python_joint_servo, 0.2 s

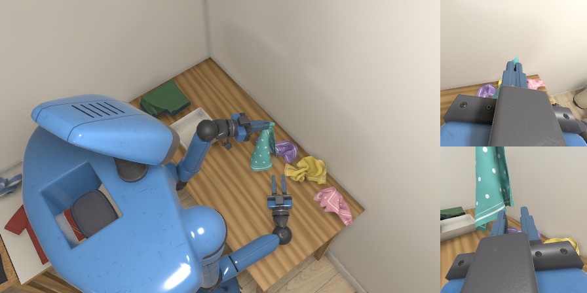R joints 8 -9 102 101 -61 -102, 509 -80 1033, 59 79 19, 77 -61 15, 26. L joints -21 12 146 1 -83 -1, 527 41 1253, 90 -36 -26, -37 -93 0, 2. Torso joints 713. Base. Camera -26 -515 2378, 28 44 -85, 80 -60 -5
right.servo_j([0.134, -0.153, 1.772, 1.759, -1.065, -1.777])
right.gripper.move(0.026)
left.servo_j([-0.366, 0.211, 2.550, 0.014, -1.450, -0.009])
left.gripper.move(0.002)
torso.move(0.713)
base.move(0.000, 0.000, 0.000)

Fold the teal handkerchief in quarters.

right.servo_j([0.055, -0.189, 1.798, 1.830, -0.929, -1.868])
left.servo_j([-0.365, 0.211, 2.548, 0.015, -1.449, -0.009])
left.gripper.move(0.003)
